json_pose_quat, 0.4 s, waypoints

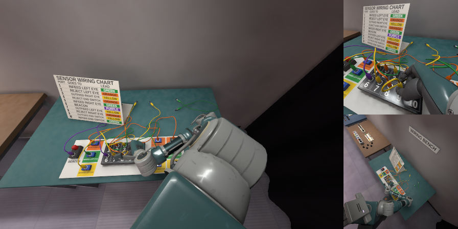R 398 -69 76, 42 43 -80, 67 -74 -5, 2, tips 13 36 124, 16 59 125, 7 45 63, -10 43 56, -22 42 50. Base. Head -53 55. Camera 95 -61 706, 35 -46 -82, -80 -61 0
{"arm": {"position": [0.398, -0.069, 0.076], "rotation": [0.136, -0.889, -0.331, -0.287], "gripper": 0.002, "thumb": [0.013, 0.036, 0.124], "index": [0.016, 0.059, 0.125], "middle": [0.007, 0.045, 0.063], "ring": [-0.010, 0.043, 0.056], "little": [-0.022, 0.042, 0.050]}, "base": [0.000, 0.000, 0.000], "head": [-0.919, 0.957]}

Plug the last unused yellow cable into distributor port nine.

{"arm": {"position": [0.396, -0.069, 0.071], "gripper": 0.000, "thumb": [0.016, 0.052, 0.118], "index": [0.018, 0.044, 0.119], "little": [-0.022, 0.042, 0.051]}, "head": [-0.919, 0.955]}
